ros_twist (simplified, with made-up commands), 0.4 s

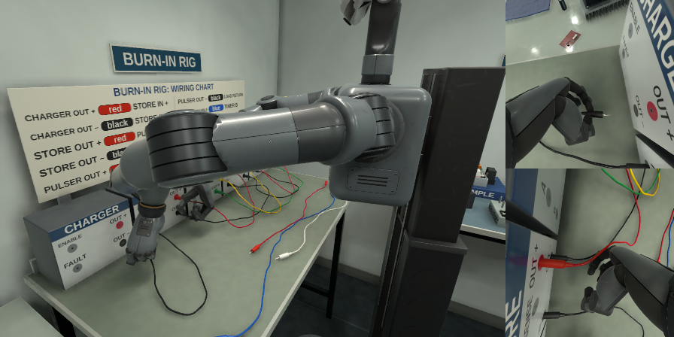R 552 43 64, 48 53 -70, -50 -49 -71, 12, tips 17 26 107, 26 67 109, 6 44 75, -13 40 66. L 589 206 41, 29 -43 -86, 13 -87 48, 0, tips 14 -35 107, 25 -55 109, 6 -45 63, -14 -43 56. Base. Camera 130 707 495, 27 -90 -33, -96 -29 0

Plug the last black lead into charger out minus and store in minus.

right_twist: {linear: {x: -0.027, y: -0.026, z: 0.004}, angular: {x: -0.02, y: 0.00, z: 0.02}}
right_gripper: {position: 0.012}
right_thumb: {thumb_x: 0.004, thumb_y: 0.000, thumb_z: 0.001}
right_index: {index_x: 0.000, index_y: 0.000, index_z: 0.000}
right_middle: {middle_x: 0.000, middle_y: 0.000, middle_z: 0.000}
right_ring: {ring_x: 0.000, ring_y: 0.000, ring_z: 0.000}
left_twist: {linear: {x: 0.006, y: -0.004, z: -0.007}, angular: {x: 0.00, y: 0.00, z: 0.00}}
left_gripper: {position: 0.000}
left_thumb: {thumb_x: 0.000, thumb_y: 0.000, thumb_z: 0.000}
left_index: {index_x: 0.000, index_y: 0.000, index_z: 0.000}
left_middle: {middle_x: 0.000, middle_y: 0.000, middle_z: 0.000}
left_ring: {ring_x: 0.000, ring_y: 0.000, ring_z: 0.000}
cmd_vel: {linear: {x: 0.000, y: 0.000}, angular: {z: 0.000}}
